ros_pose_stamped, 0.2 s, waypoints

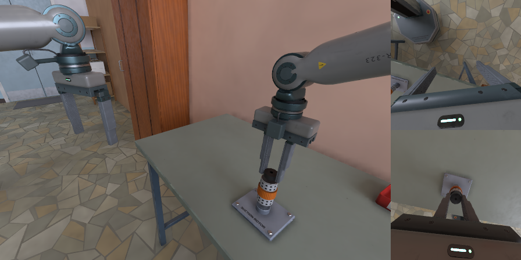R 561 29 1013, 0 0 -100, -39 -92 0, 35. L 405 488 1094, 0 0 -100, 0 100 0, 128. Camera 136 43 1329, 80 40 -45, 44 -90 0
right_pose: {position: {x: 0.5609, y: 0.0293, z: 1.0127}, orientation: {x: -0.980, y: 0.197, z: -0.001, w: 0.000}}
right_gripper: {position: 0.0347}
left_pose: {position: {x: 0.4055, y: 0.4879, z: 1.0942}, orientation: {x: 0.000, y: -1.000, z: 0.001, w: 0.001}}
left_gripper: {position: 0.1280}

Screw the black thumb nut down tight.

right_pose: {position: {x: 0.5607, y: 0.0286, z: 1.0128}, orientation: {x: -0.847, y: 0.532, z: -0.001, w: -0.001}}
right_gripper: {position: 0.0251}
left_pose: {position: {x: 0.4055, y: 0.4879, z: 1.0940}, orientation: {x: 0.001, y: -1.000, z: 0.001, w: 0.001}}
